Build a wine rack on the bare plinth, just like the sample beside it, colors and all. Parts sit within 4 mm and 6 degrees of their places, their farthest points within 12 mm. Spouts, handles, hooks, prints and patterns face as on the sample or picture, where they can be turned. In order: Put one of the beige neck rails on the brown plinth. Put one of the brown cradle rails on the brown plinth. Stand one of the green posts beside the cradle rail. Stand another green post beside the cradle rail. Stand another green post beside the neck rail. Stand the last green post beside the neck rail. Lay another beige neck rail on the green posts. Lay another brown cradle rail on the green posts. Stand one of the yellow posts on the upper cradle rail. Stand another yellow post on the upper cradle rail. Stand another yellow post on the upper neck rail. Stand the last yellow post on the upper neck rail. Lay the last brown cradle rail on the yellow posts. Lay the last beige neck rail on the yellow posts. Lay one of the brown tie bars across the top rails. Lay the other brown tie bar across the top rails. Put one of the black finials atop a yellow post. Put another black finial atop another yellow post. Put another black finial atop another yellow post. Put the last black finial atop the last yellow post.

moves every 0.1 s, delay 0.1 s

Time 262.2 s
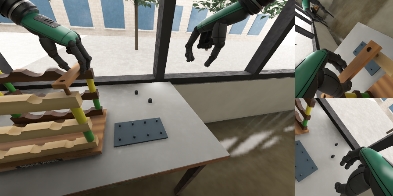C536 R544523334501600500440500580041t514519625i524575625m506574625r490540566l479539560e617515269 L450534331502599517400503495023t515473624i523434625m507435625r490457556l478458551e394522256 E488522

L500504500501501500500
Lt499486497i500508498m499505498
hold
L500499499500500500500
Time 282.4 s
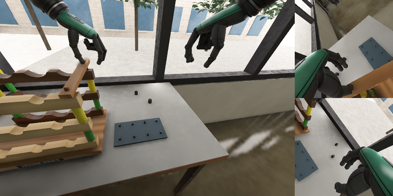C536 R544523334500600501440500580041t514519625i524575625m506574625r490540566l479539560e617515270 L453532350496600501402496479040t516481624i524426625m506425626r490460566l479461560e417515274 E488522

L500499501500500500500t504498501
L501488499501500501500
L501482498
L501484497500500498500t497501500
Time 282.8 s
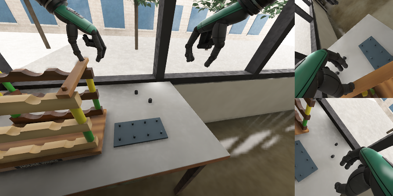C536 R544523334501600500440500580041t514519625i524575625m506574625r490540566l479539560e617515268 L454528348493600502402494479038t519479625i524426625m506425626r490460566l479461560e417513271 E488522

L500494497499500496500t496502499
L499506499498500496500
L498515502t498501499
L498517503
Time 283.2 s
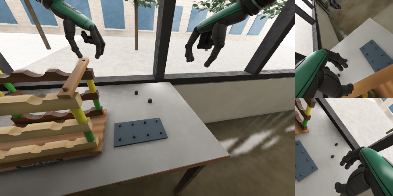C536 R544523334501600500440500580041t514519625i524575625m506574625r490540566l479539560e617515269 L454528348498600500402498479040t516481624i524426625m506425626r490460566l479461560e417513272 E488522

L499515502499500499500
L500512501
L499511502
L499513503
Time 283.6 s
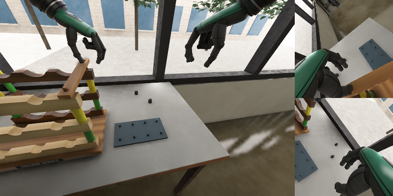C536 R544523334500600501440500580041t514519625i524575625m506574625r490540566l479539560e617515269 L454531348498600500402498479041t514481624i524426625m506425626r490460566l479461560e416515272 E488522

hold
Lt502499501
Lt503499501
hold
Lt503499501
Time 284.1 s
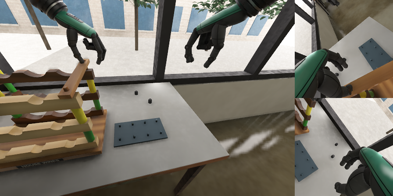C536 R544523334500600501440500580041t514519625i524575625m506574625r490540566l479539560e617515269 L453531349497600501402497479041t513481624i524426625m506425626r490460566l479461560e416516273 E488522

L498514504
L498517506t504499501
L498521507e496506500
L498524507e495509500
L497526506498500497500
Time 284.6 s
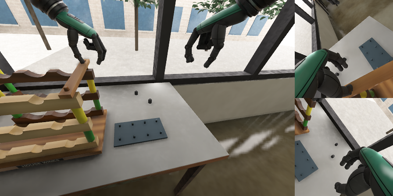C536 R544523334500600501440500580041t514519625i524575625m506574625r490540566l479539560e617515270 L453532350496600501402497479041t514481624i524426625m506425626r490460566l479461560e416515273 E488522

Lt504498502
Lt505498502
Lt506498502
L497526508498501497500
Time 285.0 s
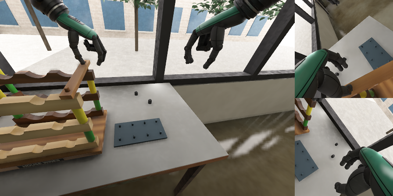C536 R544524334500600501440500580041t514519625i524575625m506574625r490540566l479539560e617515270 L453532350496600501402497479040t513481624i524426625m506425626r490460566l479461560e416516274 E488522

Lt506498501
Lt506498501
Lt506498501
hold
Lt507498501
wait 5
Lt507498501
hold
hold
hold
hold
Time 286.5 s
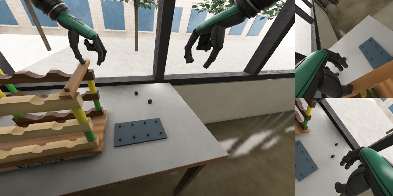C536 R544524334500600501440500580041t514519625i524575625m506574625r490540566l479539560e617515270 L453532350496600502402496480040t515481625i524426625m506425626r490460566l479461560e416515274 E488522

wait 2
L499508503499500499500t507498500
L501492500500500501500
L501484499501500500500
L501481497t499500500
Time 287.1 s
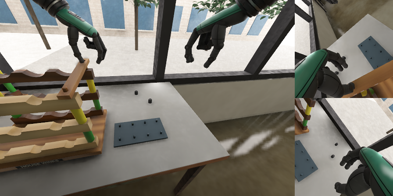C536 R544523334501600500440500580041t514519625i524575625m506574625r490540566l479539560e617515268 L454529348493600501402493480039t521479625i524426625m506425626r490460566l479461560e418514272 E488522

L501489496500500497500t495501500
L501499497498500496500t494502500
L499510501498500496500
L498517503
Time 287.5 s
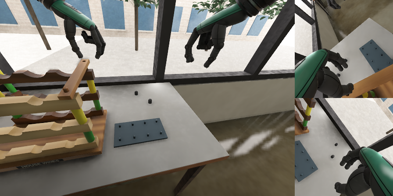C536 R544523334500600501440500580041t514519625i524575625m506574625r490540566l479539560e617515269 L454526348497600501402497480040t516480625i524426625m506425626r490460566l479461560e418512272 E488522

L498517503
L499514502
L499511502500500499500e496503499
L499513502
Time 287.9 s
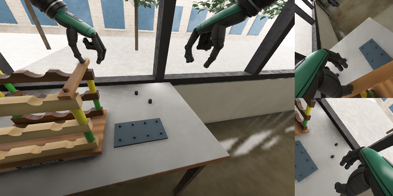C536 R544523334500600501440500580041t514519625i524575625m506574625r490540566l479539560e617515269 L454531349498600501402499480041t514481624i524426625m506425626r490460566l479461560e416515272 E488522

L498513503t501499500
hold
Lt503499500
hold
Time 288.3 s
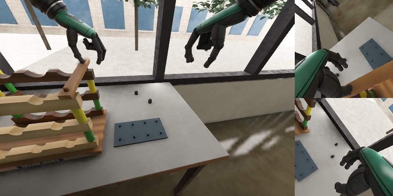C536 R544523334500600501440500580041t514519625i524575625m506574625r490540566l479539560e617515269 L453531349498600501402498480040t513481624i524426625m506425626r490460566l479461560e415515272 E488522

Lt503500501
Lt504500501
hold
L498513504
L498516505t504499501
L498520506498500498500t504499502
L497523506
L497526507t505499502
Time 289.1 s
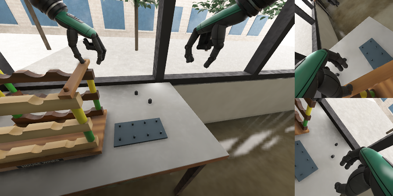C536 R544523334500600501440500580041t514519625i524575625m506574625r490540566l479539560e617515270 L453531349498600501402498480040t514481624i524426625m506425626r490460566l479461560e416515273 E488522

hold
Lt506500501
hold
hold
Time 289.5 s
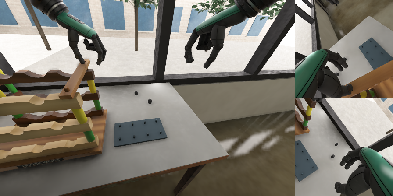C536 R544523334500600501440500580041t514519625i524575625m506574625r490540566l479539560e617515270 L453532350497600502402497479040t514481625i524426625m506425626r490460566l479461560e416515274 E488522

hold
Lt507499501
hold
hold
hold
hold
hold
Lt507499501
Lt508499501
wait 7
Lt508499501
hold
hold
hold
hold
Lt507500502
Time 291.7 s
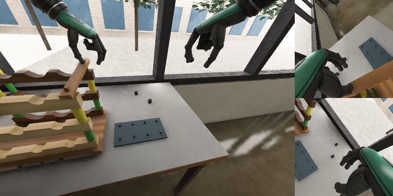C536 R544523334500600501440500580041t514519625i524575625m506574625r490540566l479539560e617515270 L453532350496600502402497479039t517479624i524426625m506425626r490460566l479461560e416515274 E488522

hold
L497525508
L497525509t505502502
Lt504503501
L496525508
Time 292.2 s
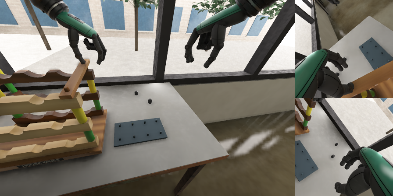C536 R544523334500600501440500580041t514519625i524575625m506574625r490540566l479539560e617515270 L453531350497600501402497479039t518479625i524426625m506425626r490460566l479461560e417515274 E488522

Lt502503501
Lt501503501
L497518506499500498500
L499502502500500500500t500503501
L501489500501500501500t499504501
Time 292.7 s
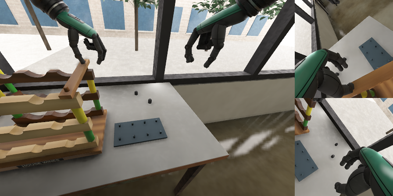C536 R544523334500600501440500580041t514519625i524575625m506574625r490540566l479539560e617515270 L453531350495600501402496479039t518479625i524426625m506425626r490460566l479461560e417514274 E488522

L501482499t498504501
L501483496t497500500
L500493494499500497500t497498499
L499504496498500496500
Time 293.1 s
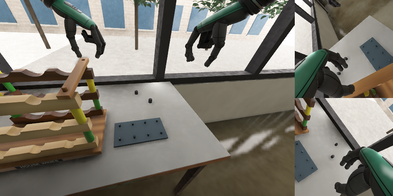C536 R544523334501600500440500580041t514519625i524575625m506574625r490540566l479539560e617515268 L454526348495600502402495479042t517483626i524426625m506425626r490460566l479461560e419511272 E488522

L498514500
L498518503
L499516503
L500512502500500499500
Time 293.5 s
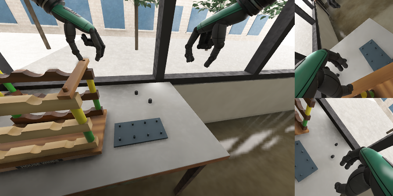C536 R544523334501600500440500580041t514519625i524575625m506574625r490540566l479539560e617515268 L454529348498600500402498479040t515481625i524426625m506425626r490460566l479461560e416514272 E488522

L499511502e497503501
L499513503e497504500
L498513504e498503501
Lt502499500
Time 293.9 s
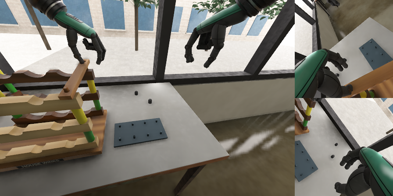C536 R544523334500600501440500580041t514519625i524575625m506574625r490540566l479539560e617515269 L453531349498600501402499479041t513481624i524426625m506425626r490460566l479461560e415515272 E488522

hold
Lt503499501
hold
Lt503499501
hold
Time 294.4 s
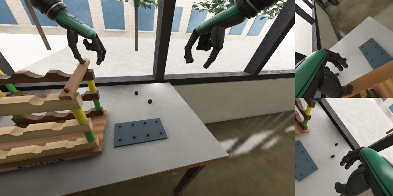C536 R544524334500600501440500580041t514519625i524575625m506574625r490540566l479539560e617515269 L453532349497600501402498479040t514481624i524426625m506425626r490460566l479461560e415515272 E488522

hold
L499512503t503499501
hold
Lt504499501
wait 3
Lt504498500
hold
Lt505498500
hold
hold
L498515505
L498519506498500498500t505499501
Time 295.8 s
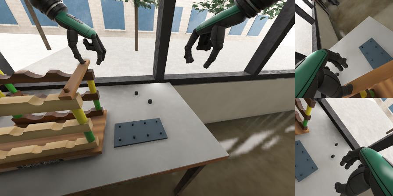C536 R544524334500600501440500580041t514519625i524575625m506574625r490540566l479539560e617515269 L453532349497600501402498479040t515480624i524426625m506425626r490460566l479461560e416515272 E488522

L498522506
L498525506
L498526507
hold
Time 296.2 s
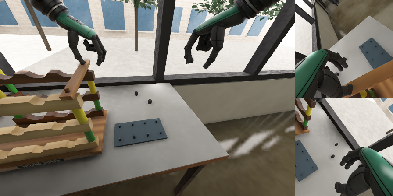C536 R544524334500600501440500580041t514519625i524575625m506574625r490540566l479539560e617515270 L453532350497600502402497479040t514480624i524426625m506425626r490460566l479461560e416516274 E488522

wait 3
Lt505499502
hold
Lt506499502
hold
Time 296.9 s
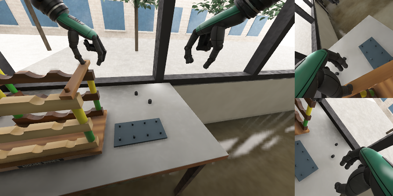C536 R544524334500600501440500580041t514519625i524575625m506574625r490540566l479539560e617515270 L453532350496600502402496479040t514481624i524426625m506425626r490460566l479461560e416515274 E488522

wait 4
Lt507499501
hold
hold
hold
Lt507498500
hold
hold
hold
